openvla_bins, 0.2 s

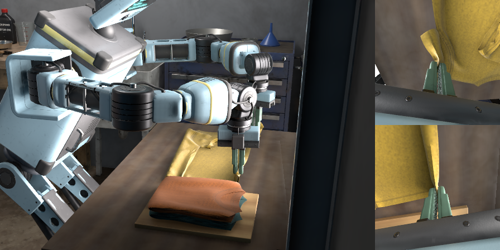R 141 123 1280, 2 95 32, 99 3 -16, 4. L 229 0 1544, 0 95 32, -84 -17 51, 5. Base. Camera 575, 1 -95 -32

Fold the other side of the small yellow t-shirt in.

121 124 129 127 130 122 13 114 121 128 126 120 122 13 128 128 128
